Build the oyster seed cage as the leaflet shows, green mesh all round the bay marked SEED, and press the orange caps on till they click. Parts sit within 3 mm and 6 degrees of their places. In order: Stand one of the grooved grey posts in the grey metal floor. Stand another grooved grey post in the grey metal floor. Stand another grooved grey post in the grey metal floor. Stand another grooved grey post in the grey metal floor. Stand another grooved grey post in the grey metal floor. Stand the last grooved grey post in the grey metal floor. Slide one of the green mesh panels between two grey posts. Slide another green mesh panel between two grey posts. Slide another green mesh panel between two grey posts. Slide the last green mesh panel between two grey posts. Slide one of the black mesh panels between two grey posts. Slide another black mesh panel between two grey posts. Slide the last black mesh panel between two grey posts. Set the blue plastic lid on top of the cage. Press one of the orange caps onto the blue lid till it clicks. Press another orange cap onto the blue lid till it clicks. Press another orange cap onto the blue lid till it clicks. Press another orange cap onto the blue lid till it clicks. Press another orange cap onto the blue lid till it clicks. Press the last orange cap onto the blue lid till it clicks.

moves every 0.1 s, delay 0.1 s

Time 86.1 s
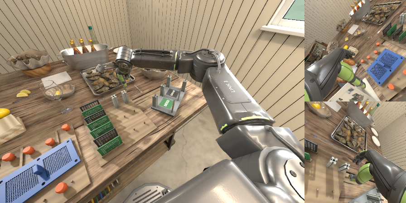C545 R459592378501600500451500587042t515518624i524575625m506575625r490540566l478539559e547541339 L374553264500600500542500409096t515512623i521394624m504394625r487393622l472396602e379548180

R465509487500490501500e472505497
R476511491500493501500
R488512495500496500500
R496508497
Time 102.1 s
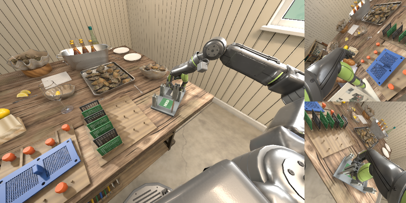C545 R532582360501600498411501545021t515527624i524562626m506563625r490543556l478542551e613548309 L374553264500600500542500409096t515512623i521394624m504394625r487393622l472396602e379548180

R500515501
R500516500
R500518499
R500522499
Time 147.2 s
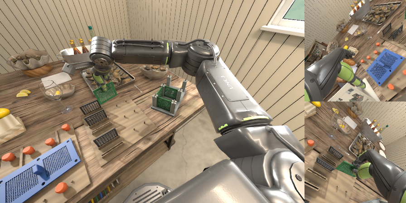C545 R448578355499600501432499573000t515539624i525551626m506553625r490542556l478541551e539533337 L374553264500600500542500409096t515512623i521394624m504394625r487393622l472396602e379548180

R552499509499495500500
R551500510499495500500
R551499510500495500500
R552499510500495500500
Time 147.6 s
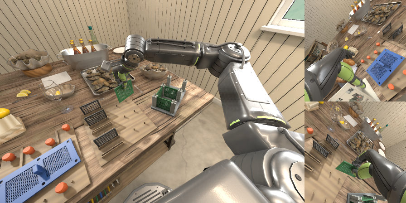C545 R470578359499600501427498568000t515539624i525551626m506553625r490543556l478541551e562536337 L374553264500600500542500409096t515512623i521394624m504394625r487393622l472396602e379548180

R552499509500495500500e548506486
R552499509500495500500e546506483
R552499509500495500500e542508481
R552500510500495500500e541508478
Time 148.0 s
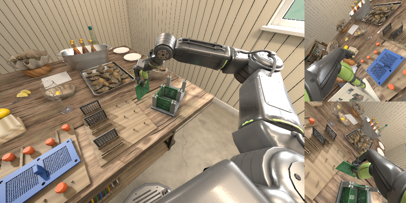C545 R492578363498600501422498562000t515539624i525551626m506553625r490543556l478541551e583540331 L374553264500600500542500409096t515512623i521394624m504394625r487393622l472396602e379548180

R552499510500495500500i496489495
R552499509500495500500
R551500509500495500500
R549501509500495500500
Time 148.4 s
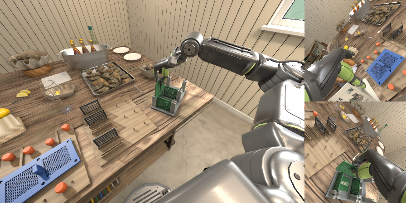C545 R515578368497600502417497556000t515539624i523551626m506553625r490543556l478541551e600543321 L374553264500600500542500409096t515512623i521394624m504394625r487393622l472396602e379548180

R546503509500495500500
R541507508500495499500
R535511506500496499500
R523514504
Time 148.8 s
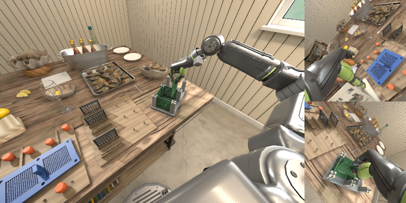C545 R534580372497600502413496550000t514539624i523552626m506553625r490543556l478541551e610547312 L374553264500600500542500409096t515512623i521394624m504394625r487393622l472396602e379548180

R512514503499499500500
R505509501
R501503500500500500500
hold
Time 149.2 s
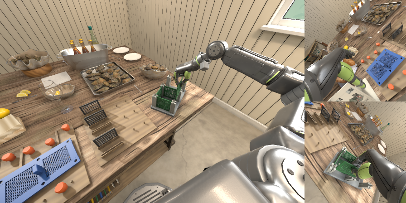C545 R539585373497600501413497549000t514539624i523552626m506553625r490543556l478541551e613548309 L374553264500600500542500409096t515512623i521394624m504394625r487393622l472396602e379548180

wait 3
R499499500
R498499500
hold
hold
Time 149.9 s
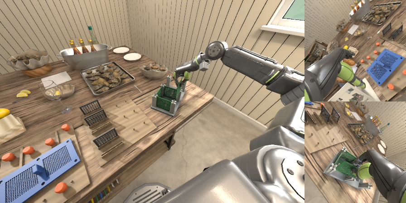C545 R538585373497600502413497549000t514539624i523552626m506553625r490543556l478541551e612548309 L374553264500600500542500409096t515512623i521394624m504394625r487393622l472396602e379548180

hold
R501502500500503503500
R501506500501505505500
R501508499
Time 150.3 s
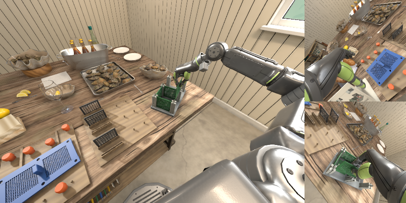C545 R538586373494600502414494551000t514539624i523552626m506553625r490543556l478541551e613549308 L374553264500600500542500409096t515512623i521394624m504394625r487393622l472396602e379548180

R501509499500501501500
hold
hold
hold
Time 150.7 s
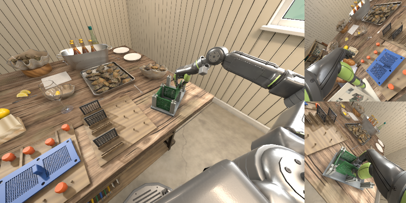C545 R538588373492600503416492553000t514539624i523551625m506553625r490543556l478541551e614549307 L374553264500600500542500409096t515512623i521394624m504394625r487393622l472396602e379548180

R500499499
R500495499
R499493500
R500492501
R500494500
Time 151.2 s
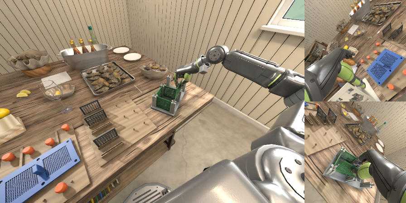C545 R538587373492600502415492553000t514539624i523551626m506553625r490543556l478541551e614549307 L374553264500600500542500409096t515512623i521394624m504394625r487393622l472396602e379548180

hold
hold
hold
R500503500
R500506500500501501500
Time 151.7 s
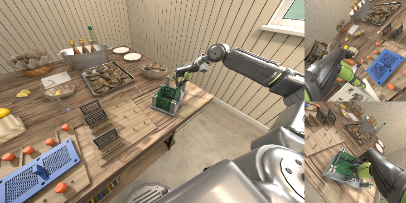C545 R538586373492600502415492553000t514539624i523551626m506553625r490543556l478541551e614549307 L374553264500600500542500409096t515512623i521394624m504394625r487393622l472396602e379548180

R501507500
R501506499
R500504499
hold
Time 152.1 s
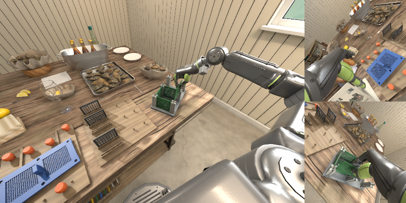C545 R538588373491600503416491554000t514539624i523551625m506553625r490543556l478541551e614549307 L374553264500600500542500409096t515512623i521394624m504394625r487393622l472396602e379548180

hold
hold
R499504500499500500500
R499511500
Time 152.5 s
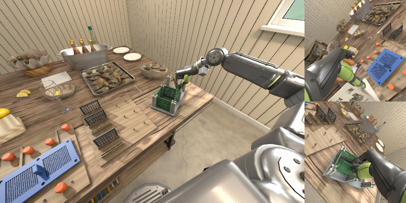C545 R538589373492600502416492554000t514539624i523551626m506553625r490543556l478541551e614549306 L374553264500600500542500409096t515512623i521394624m504394625r487393622l472396602e379548180

R500518500499500499500
R500523500
R500527500
R500527499
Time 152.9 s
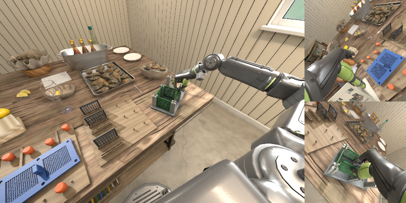C545 R538597373492600501416493554000t514539624i523551626m506553625r490543556l478541551e614551307 L374553264500600500542500409096t515512623i521394624m504394625r487393622l472396602e379548180

R500524499
R499519498e500500501
R499513499e500499501
R499509499e500500501
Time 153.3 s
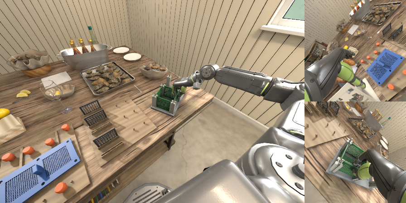C545 R538608373492600501416493554000t514539624i523551625m506553625r490543556l478541551e614552307 L374553264500600500542500409096t515512623i521394624m504394625r487393622l472396602e379548180

R500505499t505519492m500492496
hold
hold
hold
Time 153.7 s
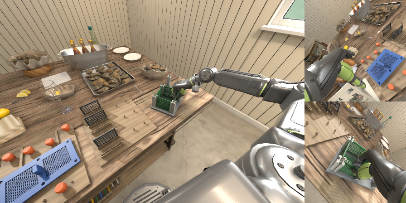C545 R538610373492600501416493554000t515539624i523551625m507553625r490543556l478541551e613552308 L374553264500600500542500409096t515512623i521394624m504394625r487393622l472396602e379548180

R499497499t502510497i499494498m499496498
R499496499t499500500i500499500m499500500
R499495499t500498500i500502500m500502500
R500493499t500496500i500505500m500504500
R500487499t501491500i500513500m501511500r500499502l500499501
R500480499t501491500i500513500r500500504l501497503
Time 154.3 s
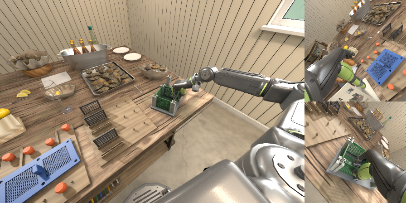C545 R538609373492600501416493554004t514536624i523553626m506555625r490543556l478541551e613552308 L374553264500600500542500409096t515512623i521394624m504394625r487393622l472396602e379548180

R498470498t501495500i500508499m500507500r500499504l501498505
R495463497r500498507l501499503
R487468491500501500500t500501500r500498505l500500502
R477477485500503500500r500500503l500501503
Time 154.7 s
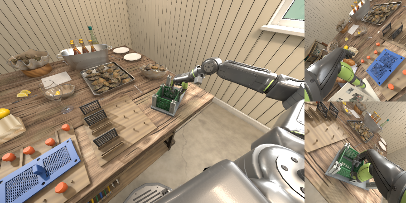C545 R537597372492600501416493554021t515528624i523565625m506565625r490542561l479539555e614550307 L374553264500600500542500409096t515512623i521394624m504394625r487393622l472396602e379548180

R467487478500504499500r500500502
R460495473500504499500l501500504
R456499471499505499500l500500502e485494517
R456500471499505500500r500499501
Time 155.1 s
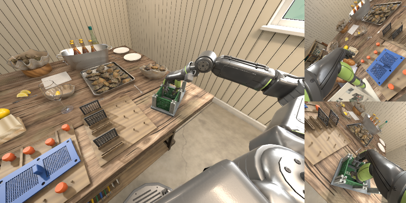C545 R524591363494600502419494558021t515529624i523565625m506565625r490541565l479540558e611549311 L374553264500600500542500409096t515512623i521394624m504394625r487393622l472396602e379548180

R456499471500505500500
R457500470500505499500
R456499470499505499500
R456499470499505500500e457493529
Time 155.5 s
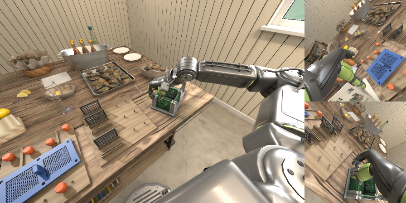C545 R504591350496600501423496564021t515529624i523565625m506565625r490540566l478540559e601547321 L374553264500600500542500409096t515512623i521394624m504394625r487393622l472396602e379548180

R456499470500505500500e453490527
R457499470500505500500
R457499470499505499500
R457498470499505499500
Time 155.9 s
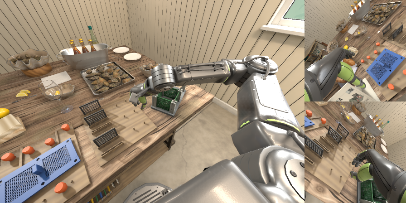C545 R485591337497600501428497569021t515529624i523565625m506565625r490540566l478540559e580543333 L374553264500600500542500409096t515512623i521394624m504394625r487393622l472396602e379548180

R457500470500505500500
R457500471500505500500e437493507
R460501472499505500500e440493501
R462504473500504500500e442497496
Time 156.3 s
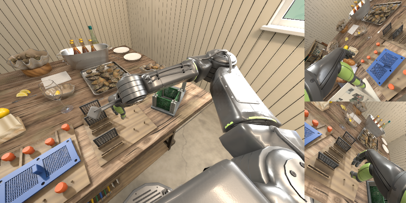C545 R466591324499600501434499575021t515529624i523565625m506565625r490540566l478540559e552541339 L374553264500600500542500409096t515512623i521394624m504394625r487393622l472396602e379548180

R467510476500504499500e449504494
R473515480e458506492
R484518487500502500500
R493516494
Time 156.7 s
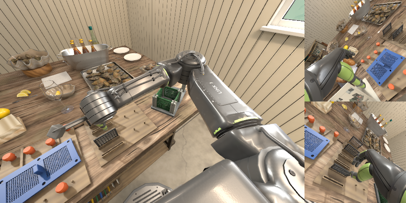C545 R451596313501600500438500578021t515529624i523565625m506565625r490540566l478540559e531542337 L374553264500600500542500409096t515512623i521394624m504394625r487393622l472396602e379548180

R499510498
hold
hold
hold
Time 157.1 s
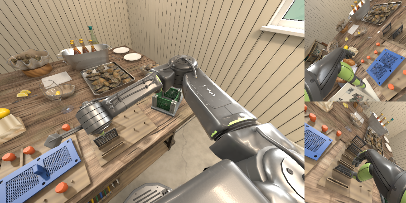C545 R449601312500600500439500579021t515529624i523565625m506565625r490540566l478540559e527544336 L374553264500600500542500409096t515512623i521394624m504394625r487393622l472396602e379548180

hold
hold
R502499500
R503499500
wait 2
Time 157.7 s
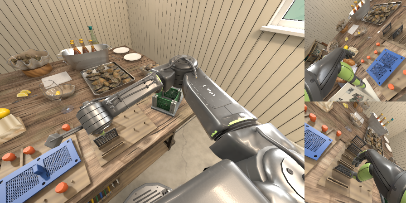C545 R449601312500600500439500579021t515529624i523565625m506565625r490540566l478540559e527544336 L374553264500600500542500409096t515512623i521394624m504394625r487393622l472396602e379548180

hold
R502505500
R502513500
R502519500
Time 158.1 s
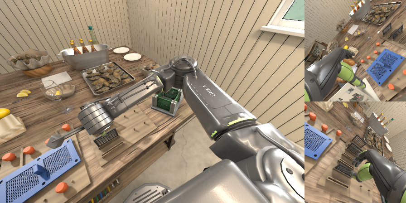C545 R450602312500600500439500579021t515529624i523565625m506565625r490540566l478540559e528545336 L374553264500600500542500409096t515512623i521394624m504394625r487393622l472396602e379548180

R501521500t500504500i500497500m500496500
R501519500500501501500
R501515500t500504500m500495500
R501507499500500500500t500504500i500497500m500495500
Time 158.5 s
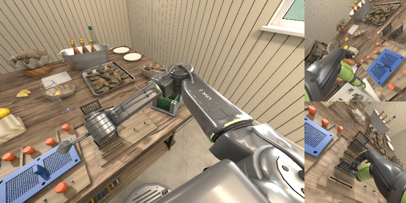C545 R450611312500600500440500580015t515532624i523562625m506561625r490540566l478540559e527551336 L374553264500600500542500409096t515512623i521394624m504394625r487393622l472396602e379548180

Rm500495500
Rt500503500i500497500m500495500
R501499500t500504500i500497500m500495500
Ri500497500m500495500
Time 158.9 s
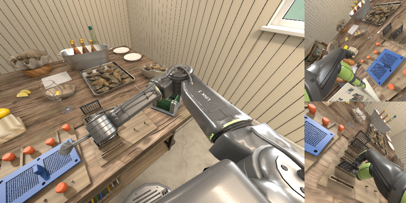C545 R450613312500600500439500580007t515536624i523559625m506556625r490540566l478540559e527552336 L374553264500600500542500409096t515512623i521394624m504394625r487393622l472396602e379548180

Rt500504500i500497500m500495500
Rt500499500i500497501m500500499
R502498500i500497501
R502491500i500496500m500501499
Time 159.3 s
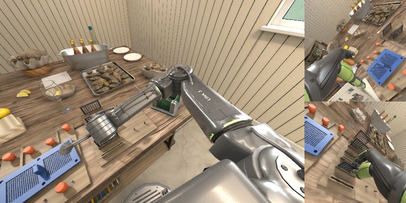C545 R450613312500600500439500580003t515536625i524556626m507554626r490540566l478540559e527552336 L374553264500600500542500409096t515512623i521394624m504394625r487393622l472396602e379548180

R501481500t500504499i500498499m500498499e499487499
R501470499t501512497i499496498m499494498r500500498l501500499e499480499
R501462499t502519493i498493496m499491496r500500497l501500497e502477500
R502454499t502520492i498491496m499491495e502473498
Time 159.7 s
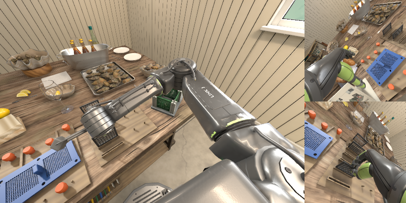C545 R450603312500600500439500580000t515538624i523554625m506553625r490540565l479540559e527547336 L374553264500600500542500409096t515512623i521394624m504394625r487393622l472396602e379548180

R502449500m499491495r500500497
R504453503t502518493r500500497l501500498
R508460508500499500500l501501498
R516474518500498500500r500500497l500501498
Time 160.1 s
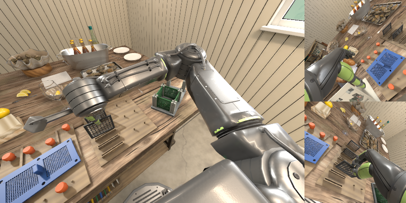C545 R451582313500600500439500579000t515539624i524554625m505553625r490540561l479540556e530536336 L374553264500600500542500409096t515512623i521394624m504394625r487393622l472396602e379548181

R523486528500497500500l500500498
R529494536500496500500r500501497l500500498
R533498541500495500500e551508505
R534499542500494500500t501517493l500501498e551508501
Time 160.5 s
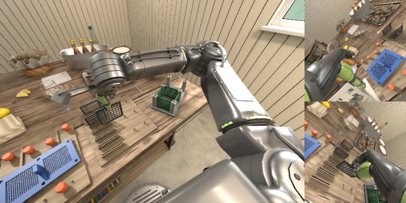C545 R461577326500600500435500576000t515539624i524554625m505553625r490540558l479540553e545535338 L374553264500600500542500409096t515512623i521394624m504394625r487393622l472396602e379548180

R534499542500494500500e548508497
R534500542501495500500r499501499
R534499542501495500500
R533499542500495501500
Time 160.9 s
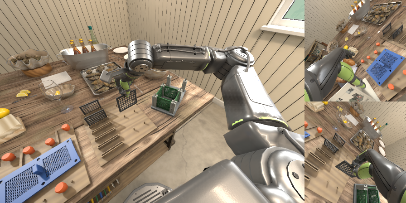C545 R475577345499600501429499570000t515539624i524553625m505553625r490541557l478541552e566539337 L374553264500600500542500409096t515512623i521394624m504394625r487393622l472396602e379548180

R534499542500495501500m500490495r500501499l500501499
R534499542501495500500
R534499542501495500500
R534500541501494500500e518503492
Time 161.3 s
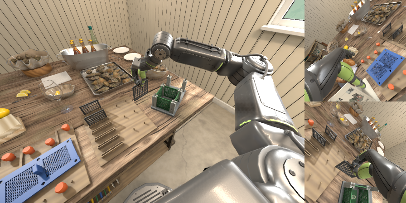C545 R489577364498600501424498564000t515539624i524553625m505552625r490542556l478542551e581543333 L374553264500600500542500409096t515512623i521394624m504394625r487393622l472396602e379548180

R534500542501494500500
R534499542500495500500
R534499541500495500500
R533499541501494500500
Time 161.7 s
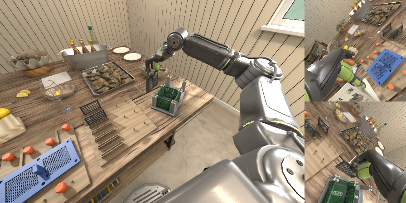C545 R504577383497600501419498558000t515539624i523553625m505552625r490542556l478542551e587545330 L374553264500600500542500409096t515512623i521394624m504394625r487393622l472396602e379548180

R533500541501495500500
R532501539501495500500
R530502537501495500500
R528506534501495500500
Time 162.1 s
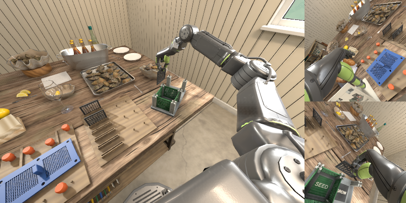C545 R517578401496600502414496551000t515539624i523553625m505552625r490542556l478542551e585547331 L374553264500600500542500409096t515512623i521394624m504394625r487393622l472396602e379548180

R524510529500496500500
R516513519e486500506
R509514509501499499500
R505508503
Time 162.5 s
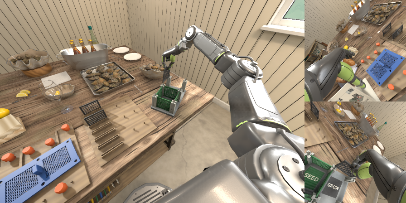C545 R526583412496600501412496547000t515539624i523553625m505553625r490542556l478542551e578548334 L374553264500600500542500409096t515512623i521394624m504394625r487393622l472396602e379548180

hold
hold
hold
R500495499
R500489499501500499500
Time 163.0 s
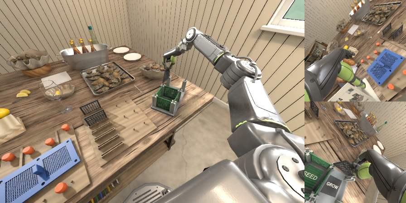C545 R527584412496600502412496547000t514539624i523553625m505553625r490542556l478542551e577549335 L374553264500600500542500409096t515512623i521394624m504394625r487393622l472396602e379548180

R499488498506499497500
R498490497510499494500
R498495497512499493500
R498500498513498493500
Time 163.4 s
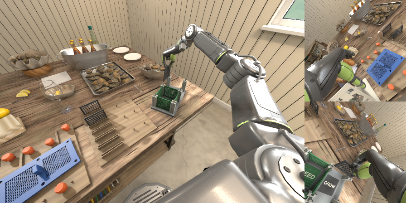C545 R526580412501600510411497546000t514539624i524553625m505553625r490542556l478542551e580547333 L374553264500600500542500409096t515512623i521394624m504394625r487393622l472396602e379548180

R499506499510499494500
R499509500506499496500
R500506500
R500501499501500500500
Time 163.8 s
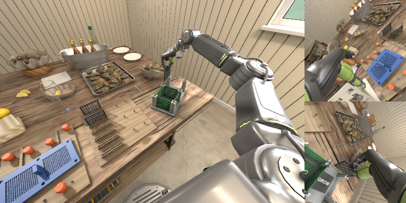C545 R526582413510597524410498543000t514539624i524553625m505553625r490542556l478542551e584548332 L374553264500600500542500409096t515512623i521394624m504394625r487393622l472396602e379548180

hold
hold
R502500500498499502500
R502502500495499504500
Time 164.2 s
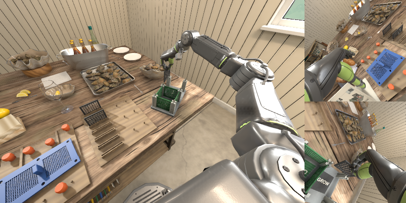C545 R525583412510596525410498543000t514539624i524553625m505552625r490542556l478542551e584549332 L374553264500600500542500409096t515512623i521394624m504394625r487393622l472396602e379548180

R502503500494499505500
R502504500494499505500
hold
R501499499499500501500
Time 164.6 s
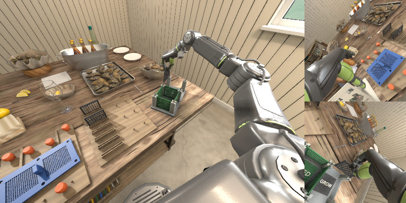C545 R526584412503598517409496542000t515539624i524553625m505552625r490542556l478542551e583550332 L374553264500600500542500409096t515512623i521394624m504394625r487393622l472396602e379548180

hold
hold
R501501500
R501504500499499499500t500517493m500489494r500501500
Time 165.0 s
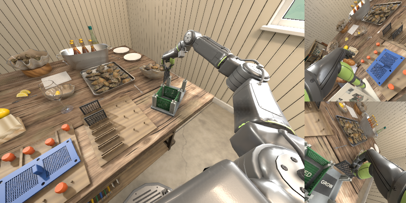C545 R526585412502599516410495542000t515539624i524553625m505552625r490542556l478542551e582550333 L374553264500600500542500409096t515512623i521394624m504394625r487393622l472396602e379548180

R500506499
R500505499
R501503499
R501500499
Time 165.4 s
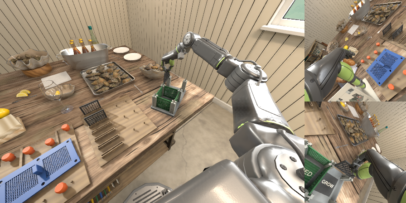C545 R526587412503599515409497542000t514539624i524553625m506552625r490543556l478542551e582551333 L374553264500600500542500409096t515512623i521394624m504394625r487393622l472396602e379548180

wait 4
R500499499
hold
R500499498
hold
